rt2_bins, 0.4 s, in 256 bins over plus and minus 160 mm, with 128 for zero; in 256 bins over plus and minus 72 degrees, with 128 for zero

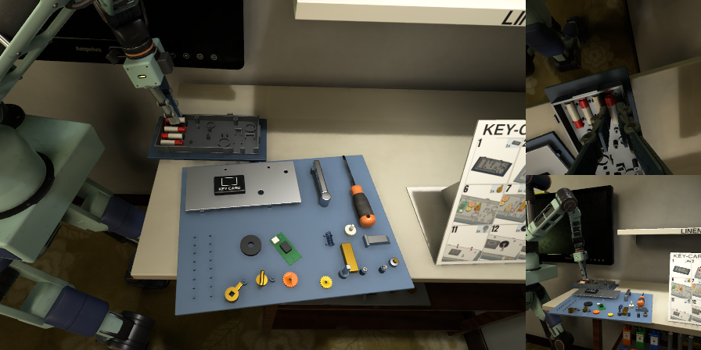R 196 325 55, 18 3 -98, -15 99 0, 13. Base. Camera 506 -229 613, -7 59 -81, 99 16 3

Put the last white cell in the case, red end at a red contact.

0 128 128 122 128 128 128 237 128 128 128
